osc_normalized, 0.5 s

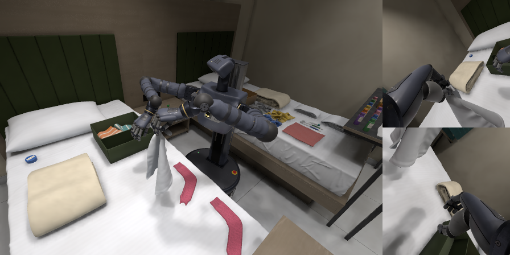R 534 -226 783, 18 -14 -97, 96 24 15, 44, tips 15 17 124, 21 76 126, 4 76 126, -12 77 122, -28 79 109. L 633 25 1003, 25 -29 -92, -59 71 -38, 0, tips 16 -38 125, 22 -53 126, 4 -50 125, -13 -47 121, -28 -49 109. Base. Camera 1055 478 1437, -68 -47 -56, -60 79 7

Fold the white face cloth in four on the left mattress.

[0.169, 0.166, -0.015, -0.038, 0.026, 0.401, 0.08, 0.000, 0.000, 0.000, 0.000, 0.000, 0.000, 0.000, 0.000, 0.000, 0.000, 0.000, 0.000, 0.000, 0.000, 0.000, -0.168, -0.001, -0.005, 0.044, 0.028, -0.244, 1.00, 0.000, 0.000, 0.000, 0.000, 0.000, 0.000, 0.000, 0.000, 0.000, 0.000, 0.000, 0.000, 0.000, 0.000, 0.000, 0.000, 0.000, 0.000]
